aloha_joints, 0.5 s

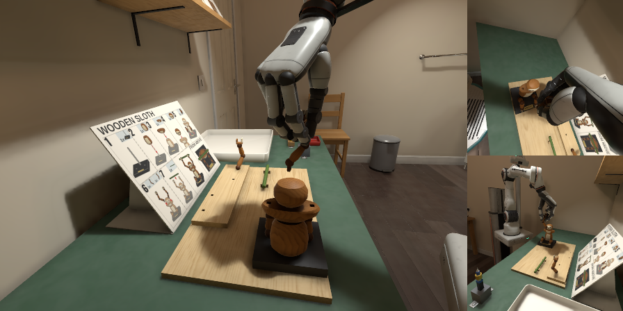R joints 6 -12 111 1 87 -105, 451 49 242, -7 -16 -98, 39 90 -17, 3, tips 22 51 176, 34 76 178, 8 75 177, -15 61 80, -31 59 72. Torso joints 409. Camera 315 462 360, 55 -75 -35, -82 -57 -6
[0.107, -0.201, 1.944, 0.025, 1.526, -1.826, 0.02, 0.022, 0.051, 0.176, 0.034, 0.076, 0.178, 0.008, 0.075, 0.177, -0.015, 0.061, 0.080, -0.031, 0.059, 0.072, 0.409]

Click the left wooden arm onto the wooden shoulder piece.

[-0.039, -0.280, 2.038, -0.009, 1.629, -1.976, 0.00, 0.024, 0.076, 0.167, 0.031, 0.064, 0.173, 0.008, 0.063, 0.171, -0.015, 0.061, 0.079, -0.031, 0.059, 0.072, 0.409]
